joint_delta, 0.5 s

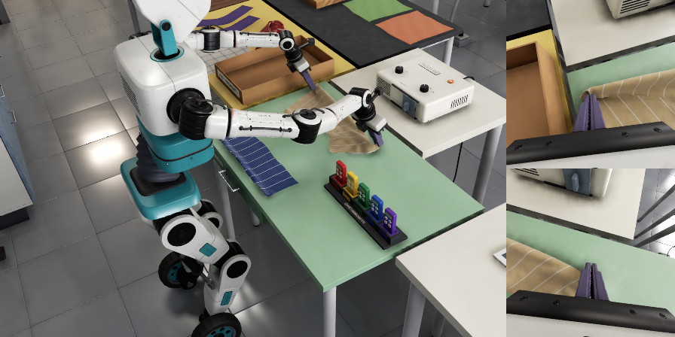R joints 73 20 -84 46 -111 56 -158, 712 -203 774, 40 6 -91, 14 -99 0, 3. L joints 70 24 -77 44 69 -57 14, 713 251 773, 40 -6 -91, -14 -99 0, 2. Torso joints 337. Base. Camera -290 -1417 1999, 29 70 -65, 89 -45 -9

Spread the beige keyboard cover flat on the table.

R500500500500500500500535 L500500500501499500502498 B500500500
